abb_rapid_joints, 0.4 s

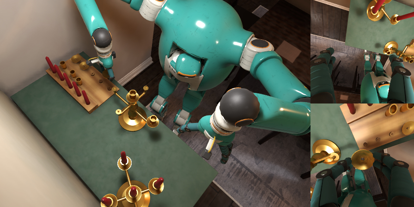R joints 109 97 -103 139 -87 71 0, 315 -303 183, -2 -3 -100, -48 -88 3, 50, tips 0 -34 145, 12 33 146, -12 33 147. L joints 114 63 -61 84 -73 114 -37, 489 208 442, 0 0 -100, 0 -100 0, 126, tips 0 75 145, 12 -74 147, -12 -74 147. Torso joints 457. Base. Camera 746 138 1014, -44 -17 -88, -52 85 10
T_ROB_R: MoveAbsJ [109.3,97.1,-103.3,138.6,-87.2,71.2,-0.3], vmax, fine, tool0;
T_ROB_R: g_MoveTo 49.5;
T_ROB_R: Set_thumb [0.0,-33.6,145.4];
T_ROB_R: Set_index [11.5,32.8,146.5];
T_ROB_R: Set_middle [-11.5,33.3,146.5];
T_ROB_L: MoveAbsJ [114.3,62.8,-60.7,84.0,-72.9,114.3,-37.3], vmax, fine, tool0;
T_ROB_L: g_MoveTo 126.1;
T_ROB_L: Set_thumb [0.0,75.1,145.4];
T_ROB_L: Set_index [11.5,-74.1,146.5];
T_ROB_L: Set_middle [-11.5,-74.1,146.5];
Set_torso [457.2];
Set_base [0.0,0.0,0.0];

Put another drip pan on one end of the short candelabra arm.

T_ROB_R: MoveAbsJ [118.4,86.1,-97.4,137.8,-76.6,76.0,-6.3], vmax, fine, tool0;
T_ROB_R: g_MoveTo 34.5;
T_ROB_R: Set_thumb [0.0,-29.6,144.7];
T_ROB_R: Set_index [11.5,30.6,146.8];
T_ROB_R: Set_middle [-11.5,29.9,145.9];
Set_base [0.1,-0.1,0.0];
